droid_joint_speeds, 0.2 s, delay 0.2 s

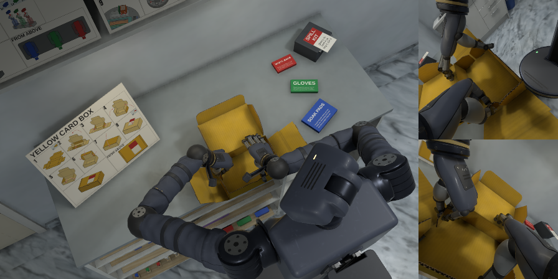R joints 40 23 -84 114 0 -90 89, 421 -9 914, 9 5 -99, 100 -5 8, 96, tips 15 -36 106, 21 130 107, 5 129 108, -12 131 104, -31 125 83. L joints 64 40 -95 95 -95 51 136, 447 121 892, 3 20 -98, 8 98 20, 0, tips 17 -39 124, 17 -51 125, 6 -45 63, -10 -43 56, -22 -42 51. Torso joints 831. Base. Camera -132 301 2530, 40 -11 -91, -45 -89 -9

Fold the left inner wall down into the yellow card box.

[0.01, -0.02, 0.02, -0.01, 0.06, -0.02, -0.03, 0.00, 0.000, 0.000, 0.000, 0.000, 0.000, 0.000, 0.000, 0.000, 0.000, 0.000, 0.000, 0.000, 0.000, 0.000, 0.000, 0.00, 0.00, 0.00, 0.01, 0.00, 0.00, 0.01, 1.00, 0.000, 0.000, 0.000, 0.000, 0.000, 0.000, 0.000, 0.000, 0.000, 0.000, 0.000, 0.000, 0.000, 0.000, 0.000, 0.000, 0.000, 0.000, 0.00]
